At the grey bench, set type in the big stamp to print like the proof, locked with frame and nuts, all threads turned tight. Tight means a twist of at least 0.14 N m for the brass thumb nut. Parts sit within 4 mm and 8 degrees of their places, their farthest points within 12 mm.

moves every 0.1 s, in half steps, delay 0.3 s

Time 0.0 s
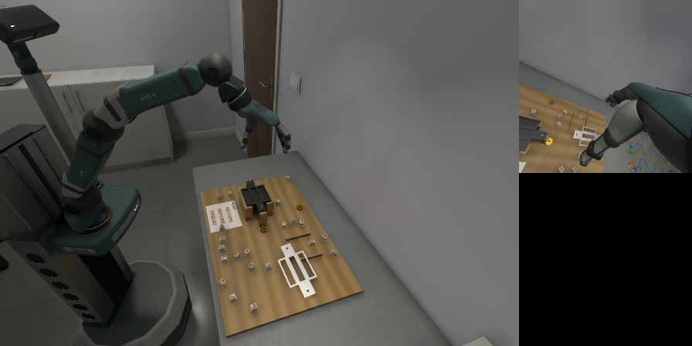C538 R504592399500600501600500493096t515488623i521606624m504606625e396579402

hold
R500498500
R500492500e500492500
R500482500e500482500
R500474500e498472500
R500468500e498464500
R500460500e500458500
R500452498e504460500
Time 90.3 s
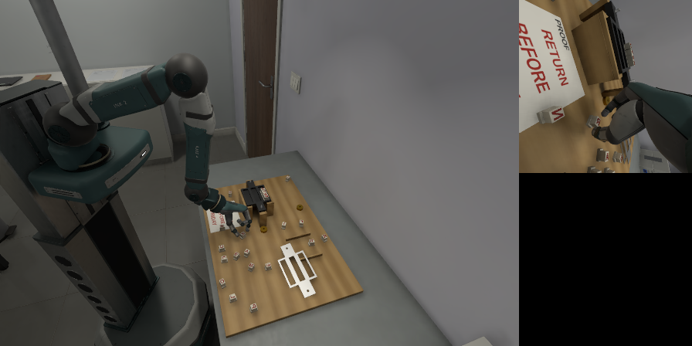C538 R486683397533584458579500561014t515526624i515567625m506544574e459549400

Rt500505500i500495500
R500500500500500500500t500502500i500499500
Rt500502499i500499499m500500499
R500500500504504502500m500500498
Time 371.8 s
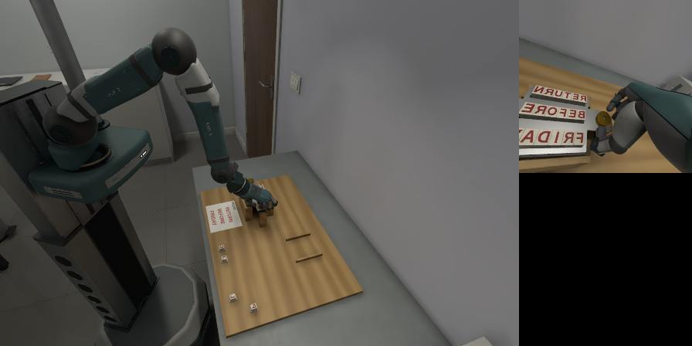C538 R503670415502599515600500490021t516522606i517573607m507544574e452533404

R498500504469456495500
R498500504475464494500
R498500504479472494500t501505500i501494500
R500500502487484495500t501511500i501488500
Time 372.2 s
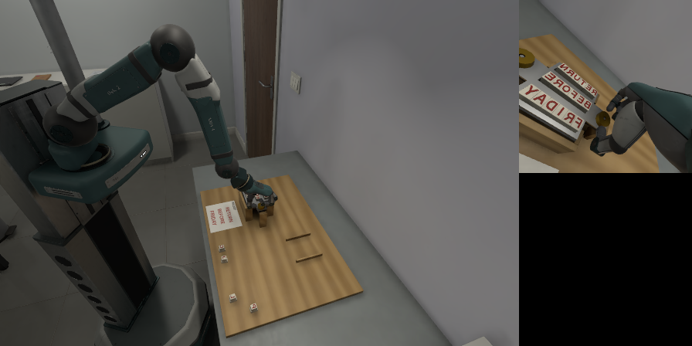C538 R504669414503599490597500525021t516522606i517573607m507544574e451532406

R500500500496494498500i501488500
Ri501490500
Rt500500498i501496497m500500499
Rt501509494i502489492m500500497
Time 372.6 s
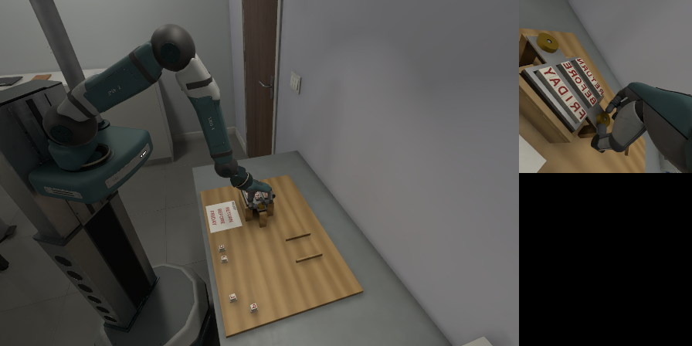C538 R504669414508598481592500539011t517528607i517565608m507544574e451532406

Rt502517490i504483487
Ri504483489m500500497
R498500500502502500500t503521490i505479488m500500497
R500500500508512503500m500500497
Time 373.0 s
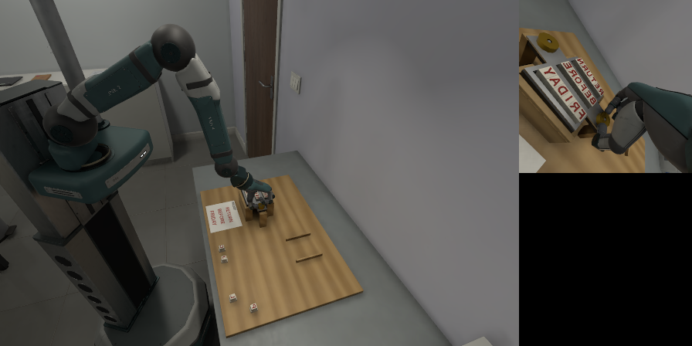C538 R504669414508598481592500539011t517528606i518564608m507544572e451532406

R500500498517522506500i505478487m500500497
R500500496519528506500m500500497
R499500494520530504500
R499500494520530504500m500500497
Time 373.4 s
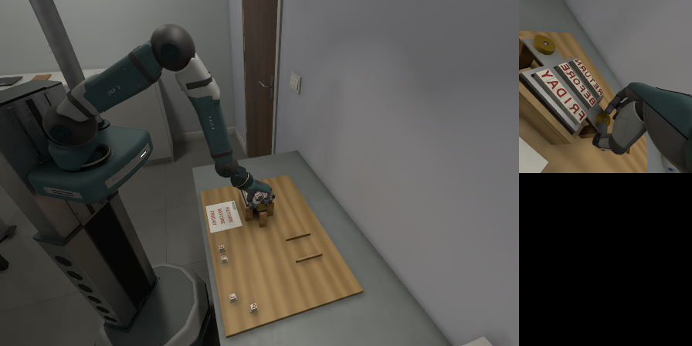C538 R504669415504599486595500531011t515528607i517565608m507544568e451532406

R501502494520530502500
R499502494522532502500
R499502494522532500500t508522488m500501498
R499502494522530500500
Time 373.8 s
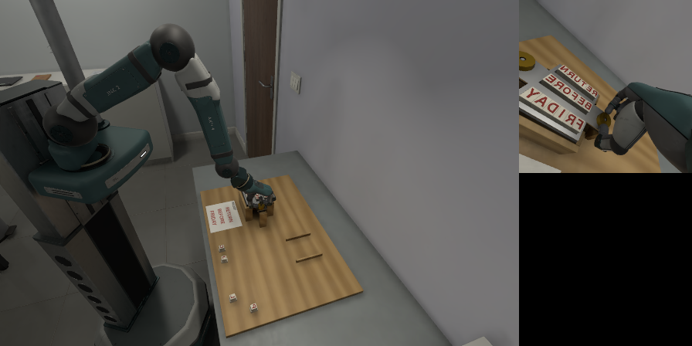C538 R503669415500600500599500511011t513528607i517565608m507544565e451532405

R499502492520530500500
R499504492522530498500
R497504494522530496500
R497504494522528496500
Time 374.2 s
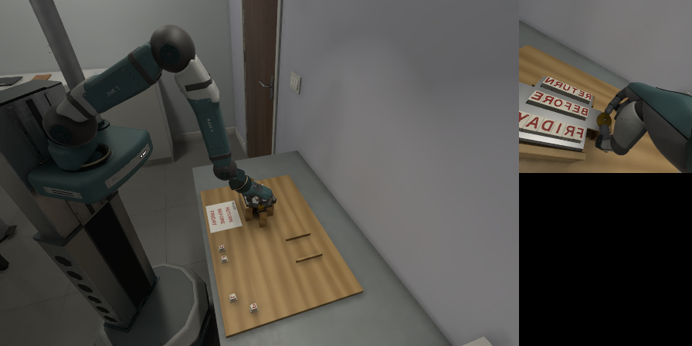C538 R503669415501599515600500490012t513528607i517565608m507545563e452532404

R498504496520524494500
R498504496518520494500
R498504496514516497500
R498504496508510497500
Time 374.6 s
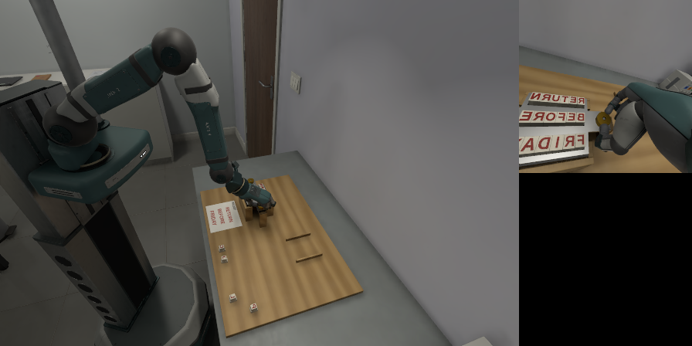C538 R503669415509595529596500471011t513529606i517564608m507545563e453534403

hold
hold
R500500500500500500500t510521490
hold
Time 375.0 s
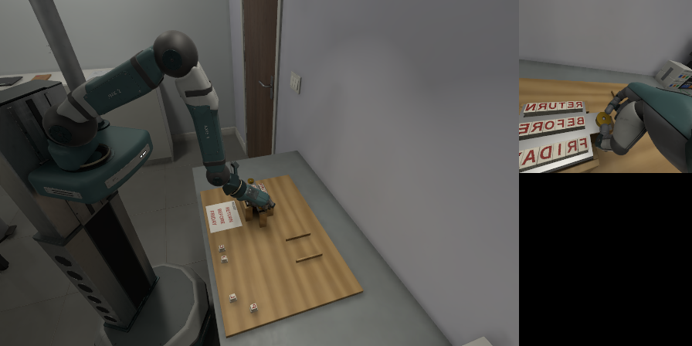C538 R503669415514593534593499464011t513529606i517565609m507545563e453535403

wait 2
Rt509518492i504481489
Rt504508497i501491496
Rt500499500i500501500
Rt500497501i500503500
Rt499494501i499505500
Rt500492500i499508499m500499504
